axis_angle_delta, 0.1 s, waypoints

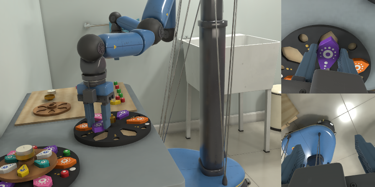R 362 -318 879, 0 0 -100, -17 -99 0, 94. L 385 670 861, 0 0 -100, 93 -36 0, 41. Base. Camera 267 1516 1207, -1 -95 -30, -100 3 -6

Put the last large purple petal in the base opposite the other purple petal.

right position: 0.0 0.0 0.0; rotation: 0.18 0.32 0.93 0.5
left position: 0.1 0.0 -0.9; rotation: 0.76 -0.63 -0.13 0.1; gripper: 3.2
base: 0.0 0.1 0.0
